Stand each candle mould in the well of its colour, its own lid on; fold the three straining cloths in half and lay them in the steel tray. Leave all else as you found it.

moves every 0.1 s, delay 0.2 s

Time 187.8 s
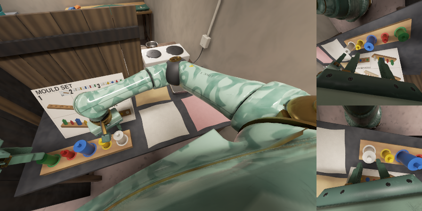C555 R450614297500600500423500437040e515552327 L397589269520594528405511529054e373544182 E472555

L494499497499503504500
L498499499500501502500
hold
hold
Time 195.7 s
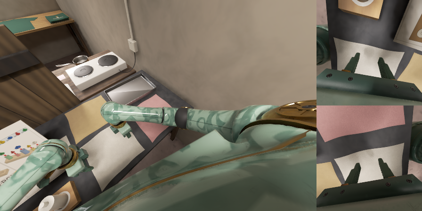C555 R457638306500600500568500427052e529591302 L417638268500600500432500573054e385580203 E474555

E570500
hold
hold
hold
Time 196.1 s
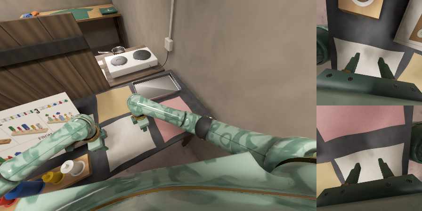C555 R481638315500600500543500409052e548591291 L431638292500600500458500591054e381580239 E492555

hold
hold
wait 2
R501503500 L500503500
R501507501 L500507500
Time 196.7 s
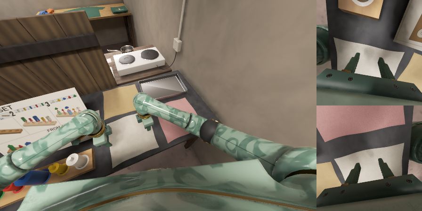C555 R485638316500600500539500408052e550591288 L434638295500600500462500592054e382580244 E494555

R502512502 L500512501
R503515502501500501500 L501515501
R503516502 L501516501
R502516502 L501516500
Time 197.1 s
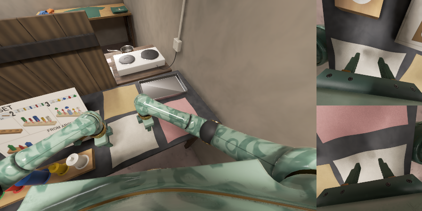C555 R485642317500600499539499408052e551592288 L434642295500600500462500592054e383582243 E494555

R501516501 L500516500
R500516500 L500516500
R500512500 L500512500
R500507500 L500507500
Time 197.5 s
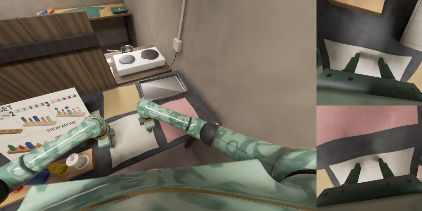C555 R486649317500600500539500408052e551593286 L434649295500600500462500592054e385584242 E494555

R500503500
L500503500500499500497
hold
hold
